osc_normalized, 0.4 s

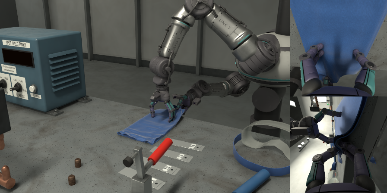R 250 242 879, 3 99 -14, 10 -14 -98, 0, tips 0 -4 93, 8 5 95, -8 6 95. L 273 316 872, 0 0 -100, 100 -2 0, 56, tips 0 34 96, 8 -33 97, -8 -33 97. Camera -191 1132 1272, 51 -79 -33, -84 -54 -2

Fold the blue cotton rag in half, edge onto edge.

[-0.007, -0.004, -0.017, 0.000, 0.000, 0.000, 1.00, 0.000, -0.043, 0.025, 0.000, 0.031, 0.021, 0.000, 0.026, 0.013, 0.000, 0.000, 0.000, 0.000, 0.000, 0.000, -0.37, 0.000, 0.000, 0.000, 0.000, 0.000, 0.000, 0.000, 0.000, 0.000]
